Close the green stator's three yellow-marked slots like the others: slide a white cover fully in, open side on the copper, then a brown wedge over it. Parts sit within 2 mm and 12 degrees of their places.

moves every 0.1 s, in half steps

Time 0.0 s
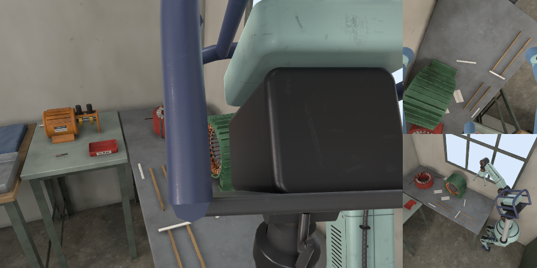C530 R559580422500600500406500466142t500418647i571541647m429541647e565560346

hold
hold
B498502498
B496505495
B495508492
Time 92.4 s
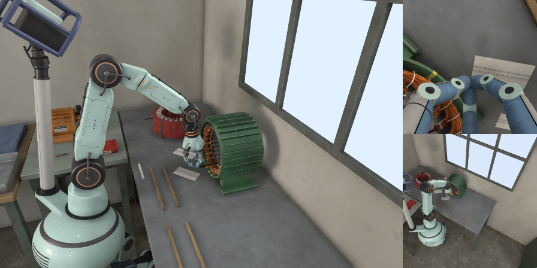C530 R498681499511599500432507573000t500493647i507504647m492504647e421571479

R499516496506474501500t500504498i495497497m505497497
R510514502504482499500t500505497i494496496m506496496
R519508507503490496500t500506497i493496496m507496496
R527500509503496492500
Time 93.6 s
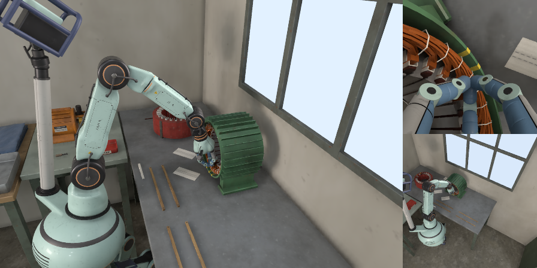C530 R515683505529595511426515565000t500493647i506504647m494504647e427573480

R525498510504500490500m508495496
R519500507503500494500
R515500505i491495495m508495495
R510498504500500498500t500507496m509495495
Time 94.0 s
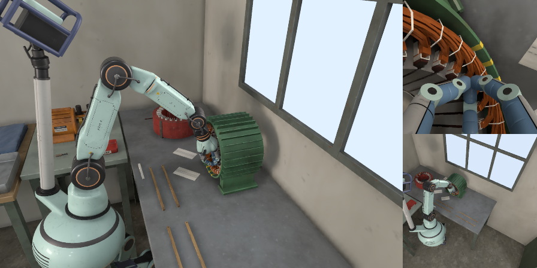C530 R518683506533594513426517566000t500494647i506504648m494504648e429573481

R506498503t500506497i492495496m508495496
Rt500506497i492494495m508494495
Ri491494495m509494495
Rt500506497m509494494
R502500500
R490498496500500502500t500501498i496497496m504497496
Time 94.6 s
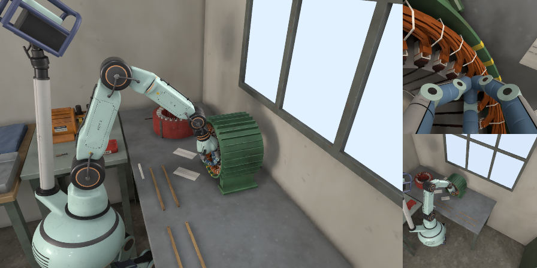C530 R518682506533594513426517566000t500495647i506505648m494505648e429573481

R473494491497502506500t500491499i505502498m495502498
R446492481496506513500t500486499i511506499m489506499
R425490473497510520500t500487500i512506500m489506500
R418490472498518524500i509505501m491505501
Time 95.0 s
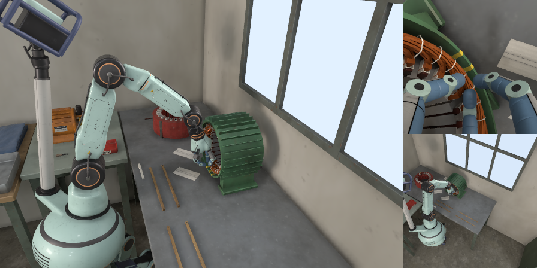C530 R508681502525596510428512568017t500482646i514508646m486508646e422571479

R419490474496524524500
R428494484496528522500
R432496493499532518500
R441500502500534514500
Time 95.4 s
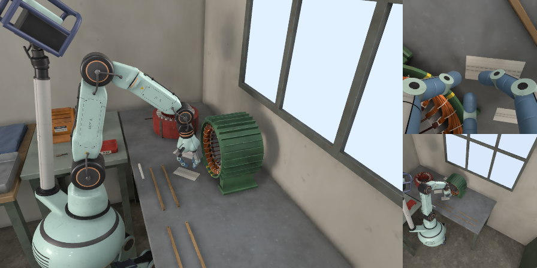C530 R492679499512599505442503582026t500479646i518510647m482511647e414569476

R446500507500536510500
R453502512501536506500
R457504517499536504500
R460504520499536504500
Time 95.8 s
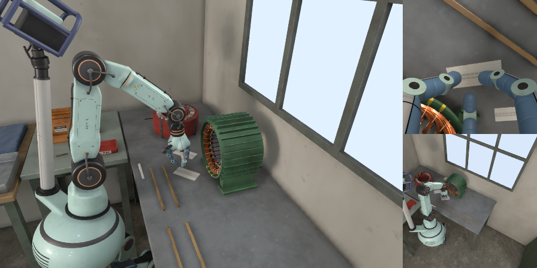C530 R481680501508600502466501594026t500479646i518510647m482511647e409567474

R460504520501536504500
R460504518502536502500
R459504517502536502500
R460502518502536502500
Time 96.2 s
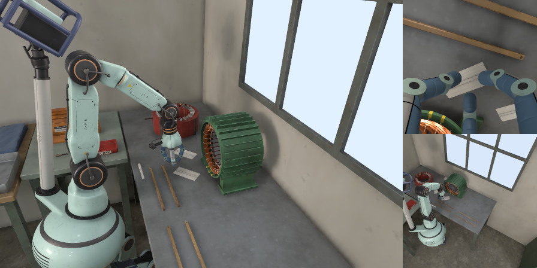C530 R472681505507600500493500600026t500479646i518510647m482511647e405567472

R460504520502536502500
R460504520500536502500
R459504517500536502500
R458502519502536502500
